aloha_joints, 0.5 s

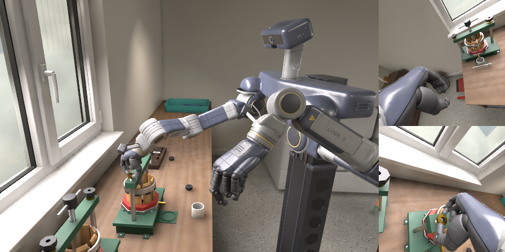R joints -11 76 -59 47 19 -109 94, 622 -21 254, 1 -2 -100, 59 -81 2, 10, tips 18 29 107, 18 64 108, 6 45 64, -10 42 58, -22 41 52. L joints 92 91 -56 114 85 -89 31, 397 381 404, 0 0 -100, -98 -17 0, 16, tips 15 -31 125, 24 -63 125, 6 -63 125, -10 -41 66, -21 -39 60. Torso joints 609. Base. Camera 591 855 735, -20 -93 -31, -98 21 1
[1.602, 1.590, -0.972, 1.988, 1.486, -1.558, 0.544, 0.17, 0.015, -0.031, 0.125, 0.024, -0.063, 0.125, 0.006, -0.063, 0.125, -0.010, -0.041, 0.066, -0.021, -0.039, 0.060, -0.193, 1.329, -1.022, 0.817, 0.328, -1.894, 1.641, 0.11, 0.018, 0.029, 0.107, 0.018, 0.064, 0.108, 0.006, 0.045, 0.064, -0.010, 0.042, 0.058, -0.022, 0.041, 0.052, 0.609, 0.000, 0.000, 0.000]

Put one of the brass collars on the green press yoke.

[1.602, 1.590, -0.972, 1.988, 1.486, -1.558, 0.544, 0.17, 0.015, -0.032, 0.125, 0.024, -0.063, 0.125, 0.006, -0.063, 0.125, -0.010, -0.041, 0.066, -0.021, -0.039, 0.059, -0.194, 1.302, -1.025, 0.811, 0.317, -1.870, 1.653, 0.09, 0.018, 0.030, 0.107, 0.018, 0.063, 0.107, 0.006, 0.045, 0.064, -0.011, 0.042, 0.057, -0.021, 0.041, 0.052, 0.609, 0.000, 0.000, 0.000]
